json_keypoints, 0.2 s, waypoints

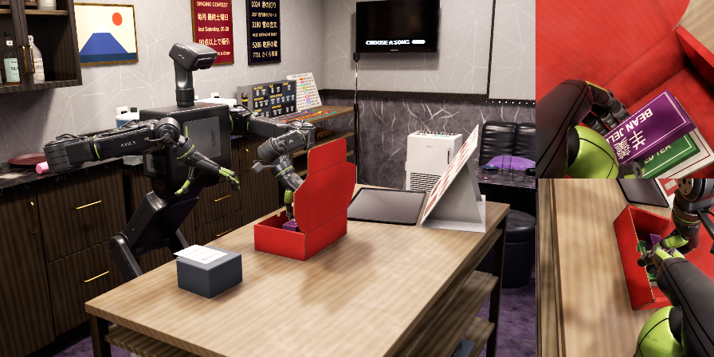R 371 -234 154, 0 -1 -100, 47 88 -1, 96, tips 15 -36 106, 21 129 107, 4 130 108, -12 131 104, -31 125 83. L 567 -52 67, 0 1 -100, -99 -13 0, 40, tips 15 -21 124, 21 -75 125, 4 -75 125, -12 -75 122, -27 -72 109. Base. Camera 1537 -1261 592, -65 72 -25, 75 67 -3
{"right": {"points": [371.7, -232.8, 273.7, 344.2, -285.0, 154.2, 398.6, -182.6, 153.3], "thumb": [15.2, -36.3, 106.4], "index": [20.8, 129.4, 106.9], "middle": [3.7, 130.2, 108.2], "ring": [-12.2, 130.6, 104.0], "little": [-30.8, 125.2, 83.0]}, "left": {"points": [567.9, -53.5, 187.2, 537.8, -55.9, 67.3, 597.0, -47.9, 67.2], "thumb": [15.0, -20.5, 124.1], "index": [21.1, -75.3, 125.2], "middle": [3.7, -75.2, 125.1], "ring": [-12.1, -74.7, 121.9], "little": [-27.4, -72.4, 108.9]}, "base": [0.0, 0.0, 0.000]}

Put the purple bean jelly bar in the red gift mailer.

{"right": {"points": [371.7, -233.0, 273.5, 344.2, -285.2, 154.0, 398.6, -182.8, 153.1], "thumb": [14.2, -36.6, 105.7], "index": [20.7, 129.4, 107.0], "middle": [3.6, 130.3, 108.1], "ring": [-12.1, 130.6, 103.9], "little": [-30.7, 125.3, 82.8]}, "left": {"points": [567.9, -54.0, 177.0, 545.4, -55.5, 57.0, 589.9, -49.5, 57.0], "thumb": [15.3, -40.5, 119.2], "index": [20.9, -63.4, 123.1], "middle": [3.8, -69.7, 123.8], "ring": [-12.6, -70.5, 120.7], "little": [-27.4, -72.2, 108.9]}}
